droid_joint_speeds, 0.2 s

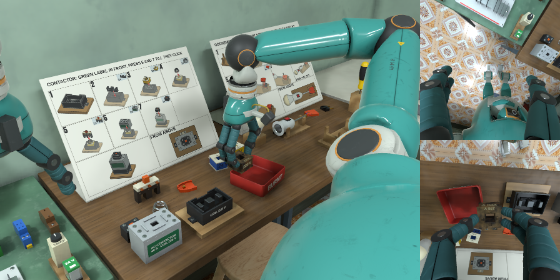R joints 91 120 -56 126 112 -84 -41, 367 -395 110, 0 0 -100, 26 97 0, 37, tips 0 -28 145, 12 27 147, -12 26 147. L joints 131 57 -54 101 -64 115 -7, 428 99 276, 0 0 -100, 0 -100 0, 126, tips 0 75 145, 12 -74 147, -12 -74 147. Torso joints 355. Base. Camera 78 290 557, 41 -77 -48, -89 -47 -1

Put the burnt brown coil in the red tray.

[-0.06, 0.59, -0.46, -0.22, 0.04, 0.32, -1.10, 0.82, 0.000, 0.000, 0.000, 0.000, 0.000, 0.000, 0.000, 0.000, 0.000, 0.00, 0.01, 0.00, 0.01, 0.00, 0.00, 0.01, 0.00, 0.000, 0.000, 0.000, 0.000, 0.000, 0.000, 0.000, 0.000, 0.000, 0.001, 0.000, 0.000, 0.00]
